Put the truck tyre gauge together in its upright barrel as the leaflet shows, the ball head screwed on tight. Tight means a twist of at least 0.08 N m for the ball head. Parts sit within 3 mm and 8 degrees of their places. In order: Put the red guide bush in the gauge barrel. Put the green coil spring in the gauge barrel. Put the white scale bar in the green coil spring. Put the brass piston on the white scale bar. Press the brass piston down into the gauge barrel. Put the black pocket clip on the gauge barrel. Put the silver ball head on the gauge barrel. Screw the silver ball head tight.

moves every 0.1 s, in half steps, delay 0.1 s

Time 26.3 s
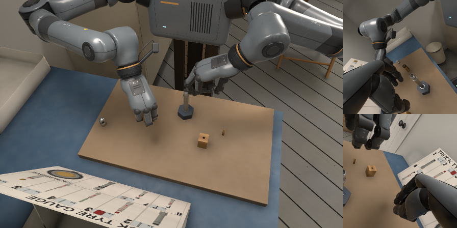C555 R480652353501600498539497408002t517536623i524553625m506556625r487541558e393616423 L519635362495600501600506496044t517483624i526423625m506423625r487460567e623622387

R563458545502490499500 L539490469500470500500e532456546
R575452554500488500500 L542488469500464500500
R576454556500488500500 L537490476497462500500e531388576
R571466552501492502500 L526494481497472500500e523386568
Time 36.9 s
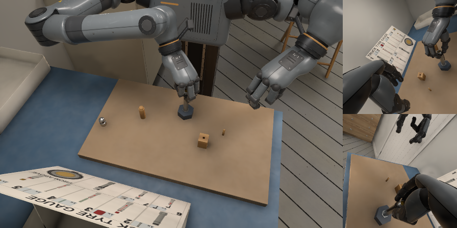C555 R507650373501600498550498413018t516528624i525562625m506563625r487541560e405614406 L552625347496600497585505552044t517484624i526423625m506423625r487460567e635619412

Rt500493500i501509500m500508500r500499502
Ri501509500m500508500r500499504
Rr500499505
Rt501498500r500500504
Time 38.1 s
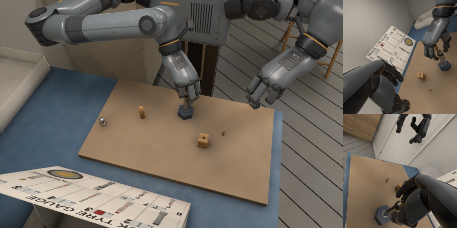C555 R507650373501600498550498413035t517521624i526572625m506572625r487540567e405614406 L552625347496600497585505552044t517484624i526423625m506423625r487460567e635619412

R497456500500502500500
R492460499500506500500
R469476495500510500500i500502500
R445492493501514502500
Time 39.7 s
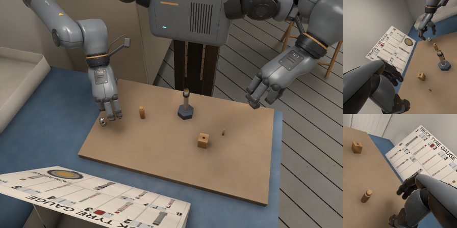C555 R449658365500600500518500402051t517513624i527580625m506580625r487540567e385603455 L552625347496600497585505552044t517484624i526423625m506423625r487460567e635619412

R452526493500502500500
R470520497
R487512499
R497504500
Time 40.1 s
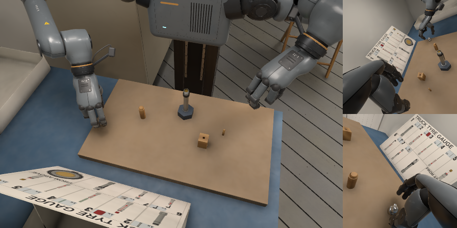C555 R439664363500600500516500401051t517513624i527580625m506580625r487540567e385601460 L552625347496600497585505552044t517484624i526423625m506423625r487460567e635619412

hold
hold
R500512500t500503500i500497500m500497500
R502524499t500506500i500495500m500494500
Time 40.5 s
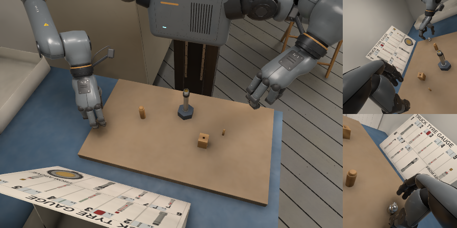C555 R438665363500600500516500401051t517513624i527580625m506580625r487540567e385601460 L552625347496600497585505552044t517484624i526423625m506423625r487460567e635619412

R502530499
R500530500t500505500i499494500m500494500
R501526502t500505500i499494500m500494500
R501520502i499494500m500494500
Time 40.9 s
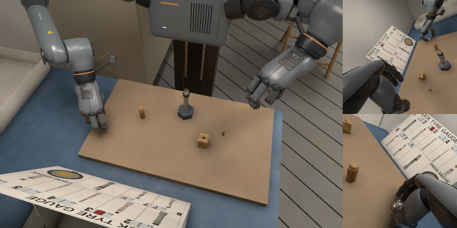C555 R438671363500600500516500401038t517519624i526574625m506573625r487540567e385604459 L552625347496600497585505552044t517484624i526423625m506423625r487460567e635619412

R500512500t500505500i499494500m500494500
R500506500t500505500i499494500m500494500
Rt500506500i499494500m500494500
Rt500506500i499493500m500494500
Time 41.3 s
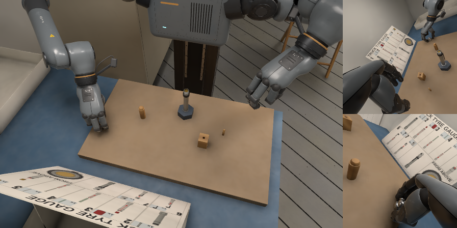C555 R439673363500600500516500401025t517525624i525566625m506566625r487540567e385606458 L552625347496600497585505552044t517484624i526423625m506423625r487460567e635619412

R500500500t500506500i499493500m500494500
Rt500506499i499493499m500494499
Rt500501499i499493499m500499499
Rt500508498i500496499m500496498
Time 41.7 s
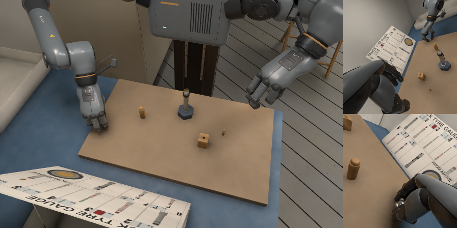C555 R439673363500600500516500401015t517529624i525560625m506561625r487540567e385606458 L552625347496600497585505552044t517484624i526423625m506423625r487460567e635619412

Rt501516496i500494498m500493497r500500497
R501498502500498500500t502520494i499493497m500492497
R508488501500492500500t502516496i500494498m500494498r500500497
R521474502500486500500t502514496m500493497r500500497
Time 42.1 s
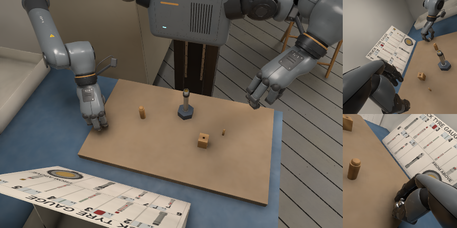C555 R439673363500600500518500402013t517530624i525559625m506561625r487540564e385606458 L552625347496600497585505552044t517484624i526423625m506423625r487460567e635619412

R544460505498482501500i499492497r500500497
R566450509500478500500t502514496r500500497
R578446512500474500500t501515496m500492497r500500497
R584446513500474500500
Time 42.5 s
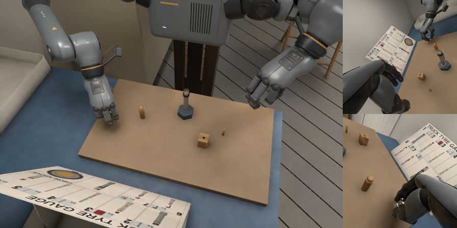C555 R450664365500600500532500405013t517530624i525559625m506561625r487540561e385606456 L552625347496600497585505552044t517484624i526423625m506423625r487460567e635619412

R587448513500476500500t501516495r500501497
R589450514502476499500
R588452512502476499500t502517495m500492496
R588452512500474500500i499491497r500501499
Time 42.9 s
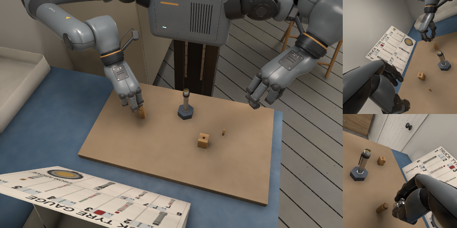C555 R469653368500600500549500413013t517530624i525559625m506561625r487541557e386609444 L552625347496600497585505552044t517484624i526423625m506423625r487460567e635619412

R591454512500474500500m500491496
R592458514499476498500t502517494r500502499
R592462514499478498500
R589468514500480500500t502518494
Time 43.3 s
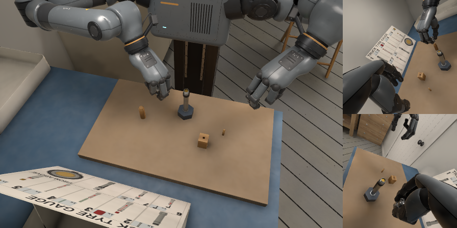C555 R489643370500600499565499424013t517530624i525559625m506560625r486543556e391612426 L552625347496600497585505552044t517484624i526423625m506423625r487460567e635619412

R581480512500488500500
R567492510t502519494i499490496m500491496
R543506508
R521514505
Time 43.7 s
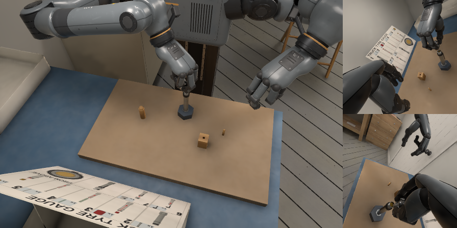C555 R505640373500600499570500429013t517531623i525559625m506560625r486543556e402611410 L552625347496600497585505552044t517484624i526423625m506423625r487460567e635619412

R507510502
hold
hold
R499500498
hold
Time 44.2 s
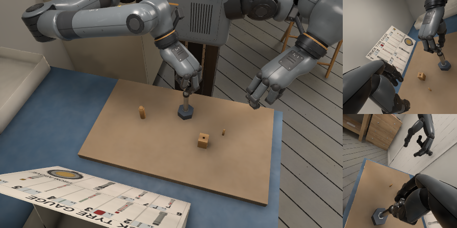C555 R507642373500600499570499429013t517531623i525559625m506560625r486543556e403611408 L552625347496600497585505552044t517484624i526423625m506423625r487460567e635619412

R499504498
R500506500
R500506500
R500504500
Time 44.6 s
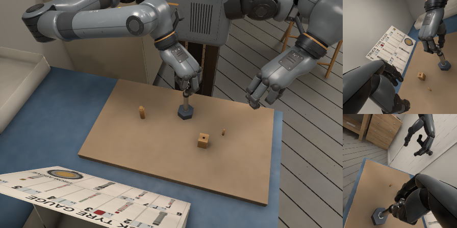C555 R506643373500600499570499429013t517531623i525559625m506560625r486543556e403612408 L552625347496600497585505552044t517484624i526423625m506423625r487460567e635619412

R498506501
R498506501
R500504500
hold
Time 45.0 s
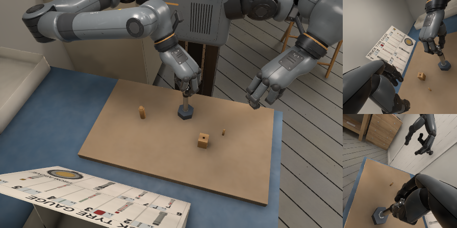C555 R506644373500600499570499428013t517531623i525559624m506560625r486543556e403612408 L552625347496600497585505552044t517484624i526423625m506423625r487460567e635619412

hold
R501500502500504500500
R500500500500522500500
R500500500500546500500
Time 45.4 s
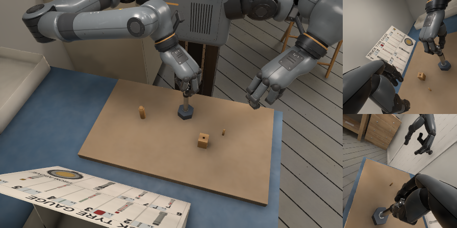C555 R506644373500600499567499426013t517530623i525559624m506560625r486543556e403612408 L552625347496600497585505552044t517484624i526423625m506423625r487460567e635619412

R501502502501578502500
R502502499501600502500
R502502499500610500500
R502502499500612500500e599416442
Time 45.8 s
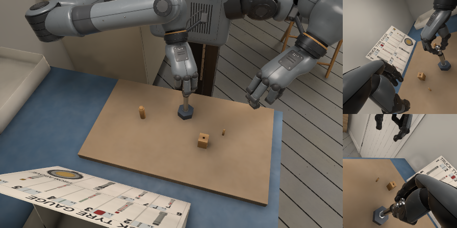C555 R506644373500600500512500401013t517530623i525559624m506560625r486543556e411606400 L552625347496600497585505552044t517484624i526423625m506423625r487460567e635619412

R502502499501612502500e609376459
R499502498501612502500e610372481
R498500501501614502500e609382499
R497500500501614502500e605394515
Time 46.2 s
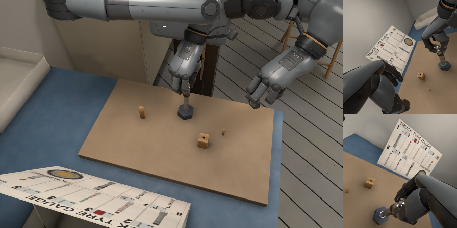C555 R506644372501600500434500425013t517531623i525559624m506560624r486543556e433584391 L552625347496600497585505552044t517484624i526423625m506423625r487460567e635619412

R497502500501612502500e599408527
R499500498500612500500e582434527
R499500498502612499500e559466516
R499500498502612499500e529498499
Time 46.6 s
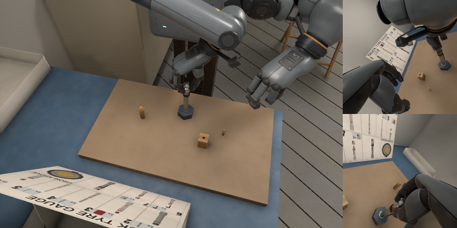C555 R506645373499600500400499500013t517531623i525559624m506560624r486543556e453565396 L552625347496600497585505552044t517484624i526423625m506423625r487460567e635619412

R497500500500612497500
R497500500500612497500
R497500500502610499500e464522492
R497500502502606499500
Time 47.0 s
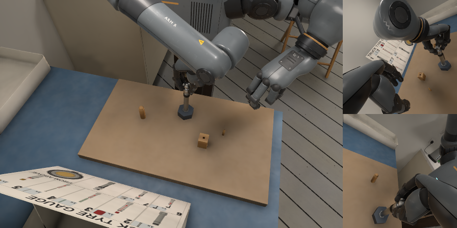C555 R506645372500600500434500575013t517530623i525559624m506560625r486543556e455567394 L552625347496600497585505552044t517484624i526423625m506423625r487460567e635619412

R498500501499588498500
R498500501500564497500
R498500501500534497500
R500500500
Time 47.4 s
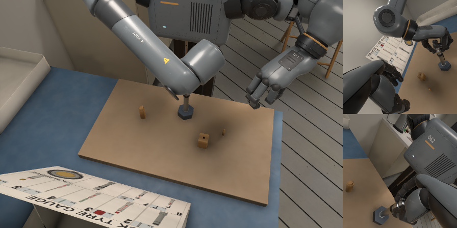C555 R505645373500600500487500599013t517530623i525559624m506560625r486543556e446569394 L552625347496600497585505552044t517484624i526423625m506423625r487460567e635619412

hold
hold
R500500500500500500500
Rt502514496i499493498m500493497 L500500500
R499500498500496500500t501505499i500498499m500497499
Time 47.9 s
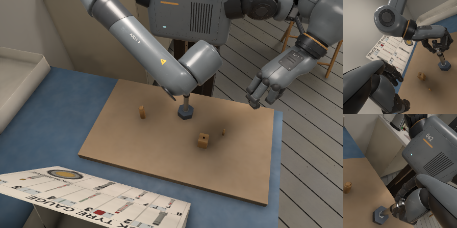C555 R505645373500600500488500599013t517530623i525559624m506560625r486543556e445570394 L552625347496600497585505552044t517484624i526423625m506423625r487460567e635619412

R499502498498492501500t500499500i500501500m500501500
R499502498498488501500t500499500i500501500m500501500
R497502500497484500500t500498500i500502500m500502500
R498502501494470499500t500498500i500502500m500503500e515488504
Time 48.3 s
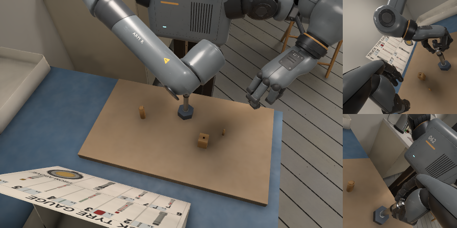C555 R505645372500600499481501598017t517528624i525561625m506562625r486543556e446569394 L552625347496600497585505552044t517484624i526423625m506423625r487460567e635619412

R498500501490450497500t500495500i501507500m500507500r500499502
R501500502487422492500m500507500r500498505
R500500503485398489500t500498500m500504500r500497506
R497498500484388485500i500502500r500498507e490470520
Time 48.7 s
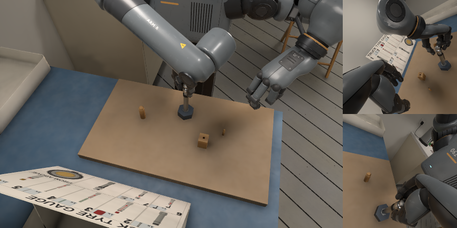C555 R505645372507600493439510579028t517524624i525567625m506569625r487542559e448567395 L552625347496600497585505552044t517484624i526423625m506423625r487460567e635619412

R496498498487388482500r500499505
R496500498492388479500r500500504
R498500497497388480500e443496520
R499500496501386484500
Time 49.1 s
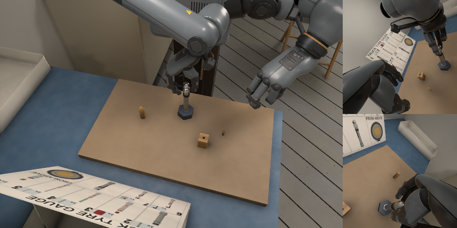C555 R505645372527596499404527506028t517524624i525568625m506569625r487540566e442562399 L552625347496600497585505552044t517484624i526423625m506423625r487460567e635619412

R502500496501386492500
R505500496502388496500e455512510
R506498498502388499500
R506498498500388500500
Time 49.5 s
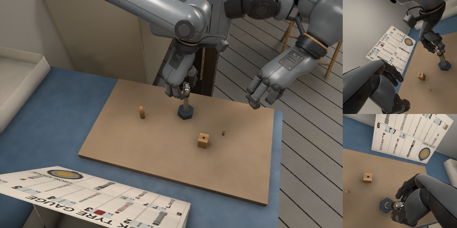C555 R506645372522595524434533432028t517524624i525568625m506569625r487540566e431564402 L552625347496600497585505552044t517484624i526423625m506423625r487460567e635619412

R506500501499392498500
R504500502499410498500e466522508
R503500500500436500500
R501500502500466500500
